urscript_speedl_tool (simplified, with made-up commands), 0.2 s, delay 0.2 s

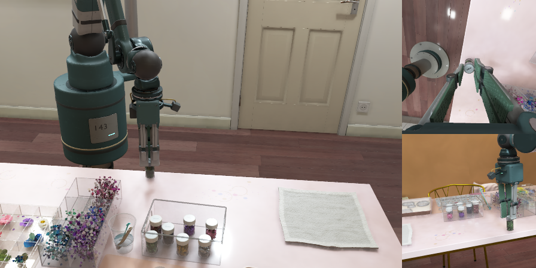R -143 694 1120, 0 100 0, 14 0 -99, 30. Camera 1524, 1 48 88, 100 -3 0

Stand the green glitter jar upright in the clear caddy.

speedl(in_tool([0.002, -0.001, 0.001, 0.00, 0.00, 0.59]), a=5)
rq_move(255)
